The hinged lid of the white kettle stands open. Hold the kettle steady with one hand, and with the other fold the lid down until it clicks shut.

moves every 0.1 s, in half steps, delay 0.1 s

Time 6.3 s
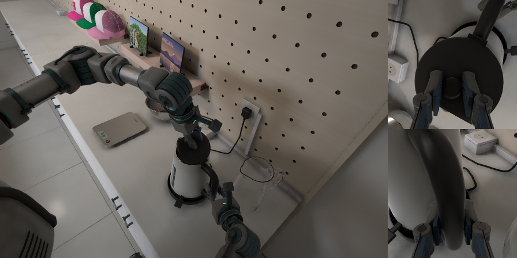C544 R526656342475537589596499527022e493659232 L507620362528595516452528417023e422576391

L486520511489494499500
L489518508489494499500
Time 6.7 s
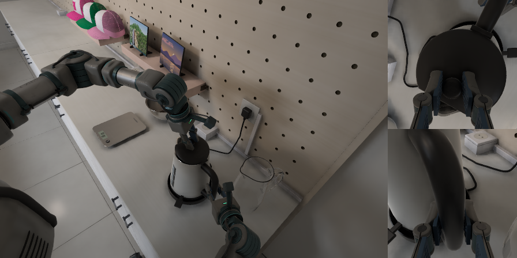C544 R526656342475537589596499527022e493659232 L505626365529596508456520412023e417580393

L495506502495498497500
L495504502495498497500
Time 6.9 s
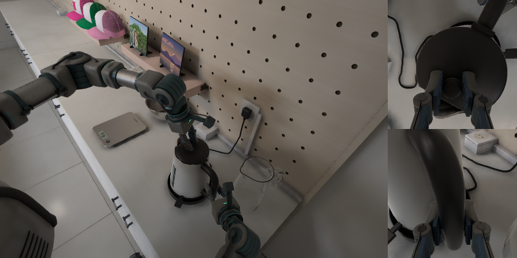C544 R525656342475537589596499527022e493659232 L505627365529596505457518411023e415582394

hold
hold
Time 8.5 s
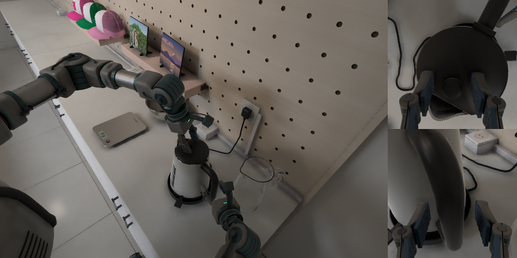C544 R525656342475538589596500527053e493659232 L504628365530595503458516411043e414583394

R506486472500500500513 L487470499500500500515
R511476452 L481448498
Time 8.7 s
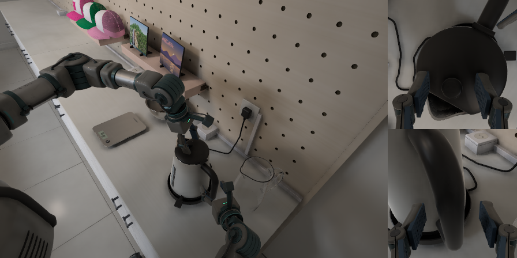C544 R526656342475538589596500527062e493659232 L504627365530595503458516411053e414582394

R514466438500500500514 L478428496500500500519
R516460432 L478418494
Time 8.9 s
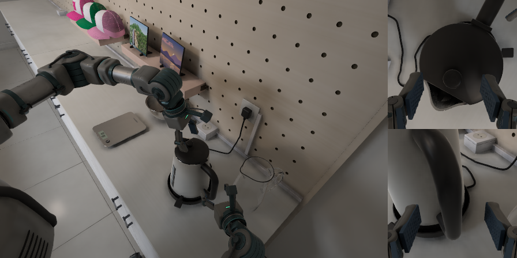C544 R527653335475538589596500527076e495658225 L502620365531595503458516411068e412578395

R518458433500500500514e512492461 L479418492500500500519
R515460441e510492469 L483424494
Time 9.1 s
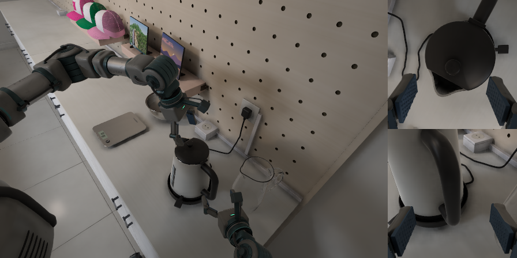C544 R529650329475538589596499527084e496658222 L500613365531595503458516411079e411576395

R513462449502500501505 L486432496499500502509
R511468459 L488444497
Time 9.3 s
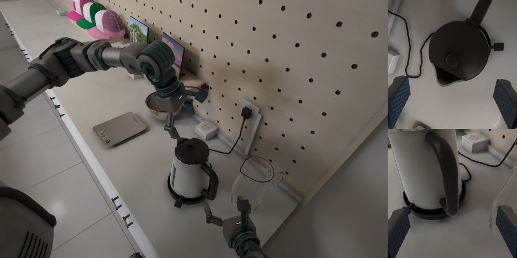C544 R531645323476538589596499527095e497657218 L498605365531595503458516411093e411572395

R508474468 L490456498
R503484479 L494472499
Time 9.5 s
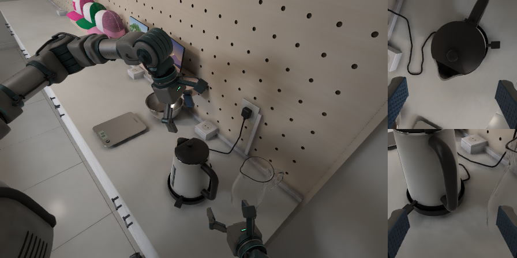C544 R532642318476537590596499526096e498656215 L497599364530595503458516411096e411569395

R499492493
L498496499
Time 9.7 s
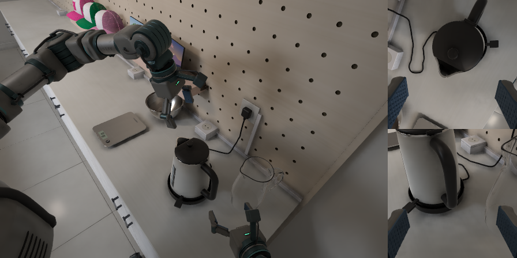C544 R533640315476537590596499526096e498655213 L497596364530595503458516411096e411567394

hold
hold
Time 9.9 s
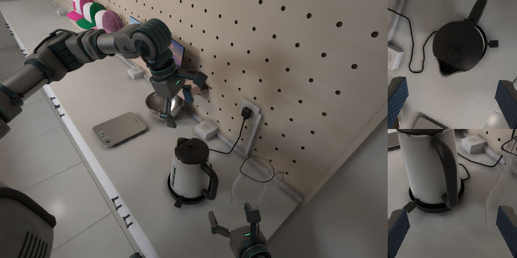C544 R533640315476537590596499527096e498655213 L497595364530595503458516411096e411567394

R498496499
hold
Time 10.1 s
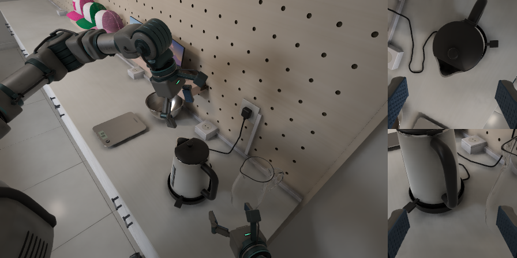C544 R533640315475537589596500527096e498655213 L497595364530595503458516411096e411567394

hold
hold
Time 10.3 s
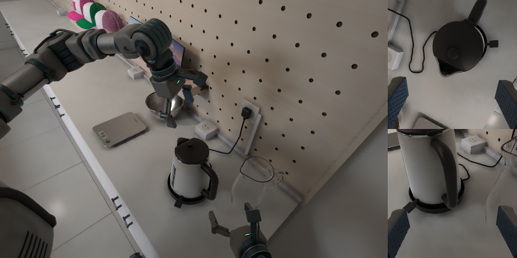C544 R533640315475537590596499527096e498655213 L497595364530595503458516411096e411567394

hold
hold
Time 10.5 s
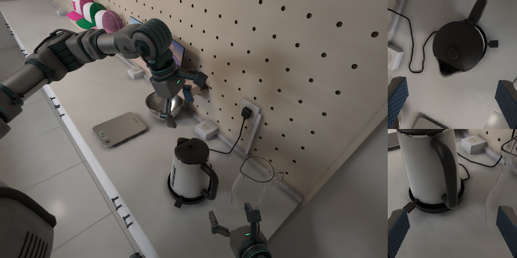C544 R533640315475537590596499527096e498655213 L497595364530595503458516411096e411567394

hold
hold
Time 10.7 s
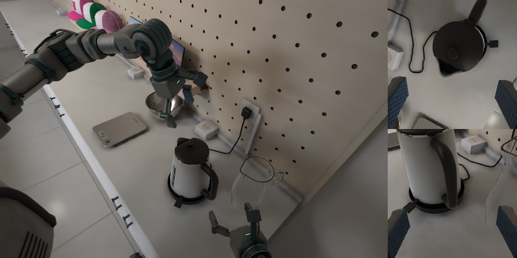C544 R533640315475537590596499527096e498655213 L497595364530595503458516411096e411567394

done
